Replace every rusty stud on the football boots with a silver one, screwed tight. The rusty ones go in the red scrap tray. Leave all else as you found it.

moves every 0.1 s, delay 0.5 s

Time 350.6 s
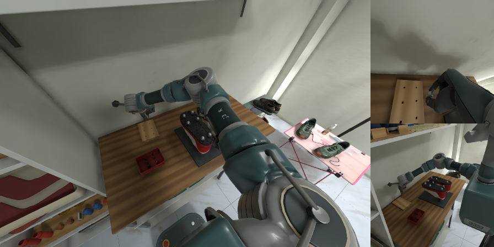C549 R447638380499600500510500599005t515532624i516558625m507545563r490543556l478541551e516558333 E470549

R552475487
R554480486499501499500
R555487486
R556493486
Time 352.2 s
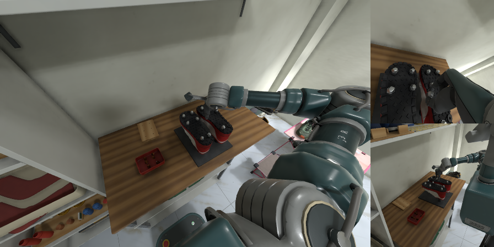C549 R532615359500600499514501599005t515532624i516558625m507545563r490543556l478541551e602554303 E470549

R518500495
hold
hold
hold
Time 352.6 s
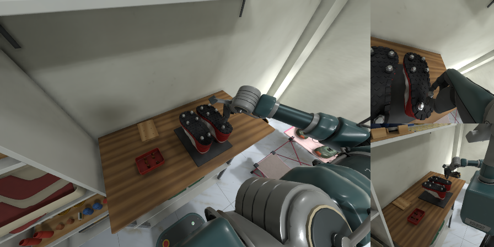C549 R553615354500600500515500599005t515532624i516558625m507545563r490543556l478541551e614567280 E470549

hold
hold
hold
hold
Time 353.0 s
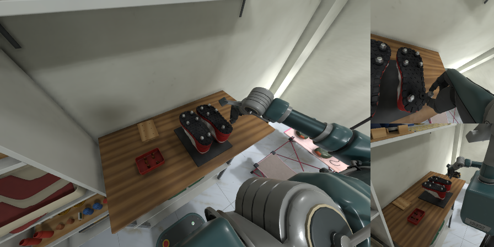C549 R560615353500600500515500599005t515532624i516558625m507545563r490543556l478541551e616571271 E470549

R499499500
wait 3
R498510500
R498519501
R499520501
R500513500
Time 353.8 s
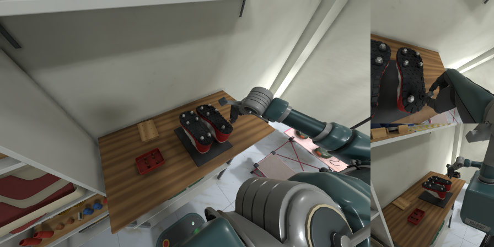C549 R560615353500600500515500599005t515532624i516558625m507545563r490543556l478541551e616571271 E470549

R499508500
R499506499e500503499
R499504499
R499502499501502500500
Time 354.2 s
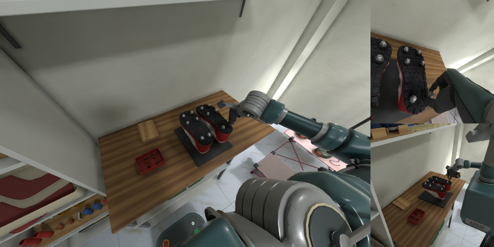C549 R559619353500600500515500599005t515532624i516558625m507545563r490543556l478541551e616570272 E470549

R500502499500512500500
R500502499500524500500e494487523
R499502500500539500500
R499502499500551499500
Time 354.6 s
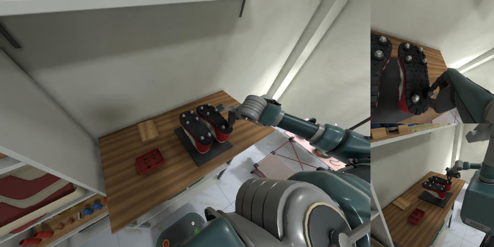C549 R559623354500600500515500599005t515532624i516558625m507545563r490543556l478541551e616569272 E470549

R499501499500557499500
R498501500500558499500
R498501500500558499500
R498500500499558499500
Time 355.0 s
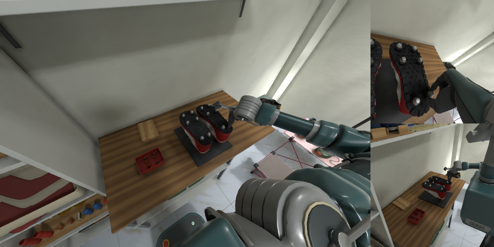C549 R559623354499600500536500593005t515532624i516558625m507545563r490543556l478541551e616568276 E470549

R498500500499557500500
R498500500500557500500t505511497
R498500500500558500500
R498500500500558500500
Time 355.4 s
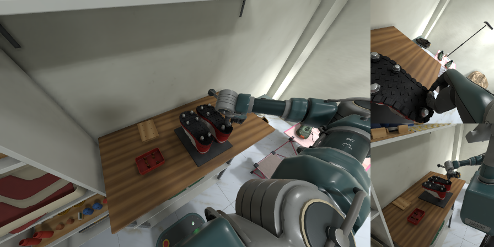C549 R559624354499600501591500542005t513532624i516558625m507545563r490543556l478541551e606558298 E470549

R498500500500558500500e490500509
R498500500500557500500t505508498i502488496
R498500501500558500500
R498501500501558500500
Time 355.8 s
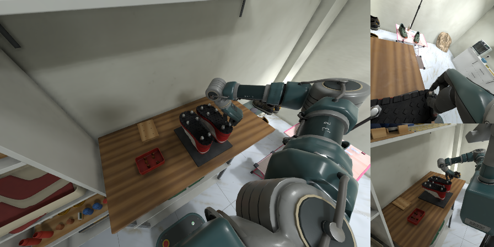C549 R559624354500600500594501465004t513533624i516559625m507545563r490543556l478541551e595553311 E470549

R499500501501558500500
R499500501501557501500
R500500501501558501500t500507498
R500500500501558500500
